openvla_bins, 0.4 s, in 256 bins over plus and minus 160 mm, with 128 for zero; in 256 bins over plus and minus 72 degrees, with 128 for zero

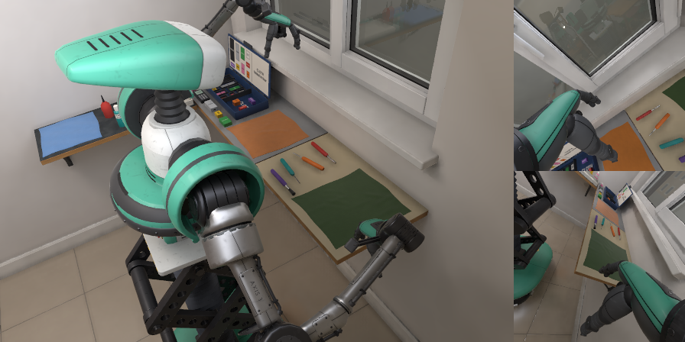R 281 208 1017, 12 75 65, -20 -62 75, 96, tips 15 -12 123, 23 106 124, 6 106 125, -10 40 66, -21 39 61. L 81 -390 1296, 10 76 64, -89 37 -29, 96, tips 15 9 124, 23 -101 125, 6 -103 125, -10 -41 66, -21 -39 60. Base. Camera 956, -10 -76 -65

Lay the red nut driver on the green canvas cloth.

128 128 128 128 128 128 255 128 128 128 128 128 128 128 128 128 128 128 128 128 129 127 154 180 168 128 128 128 220 128 125 128 128 131 128 128 131 128 128 129 127 127 128 128 128 128 128
